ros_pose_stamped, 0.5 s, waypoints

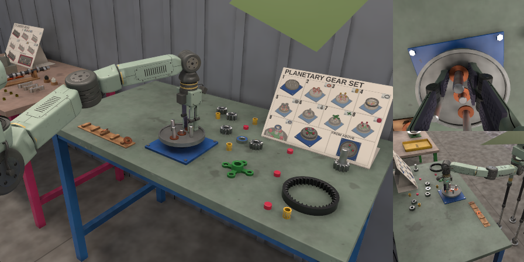R 869 -169 71, 0 0 -100, -33 -94 0, 32. Base. Camera -124 -720 600, 80 42 -44, 47 -88 1
pose: {position: {x: 0.8686, y: -0.1693, z: 0.0708}, orientation: {x: -0.986, y: 0.167, z: -0.001, w: 0.001}}
gripper: {position: 0.0315}
base: {forward: 0.0000, left: 0.0000, turn_left: 0.000}

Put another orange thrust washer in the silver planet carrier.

pose: {position: {x: 0.8686, y: -0.1693, z: 0.0698}, orientation: {x: -0.986, y: 0.168, z: -0.002, w: 0.001}}
gripper: {position: 0.0465}
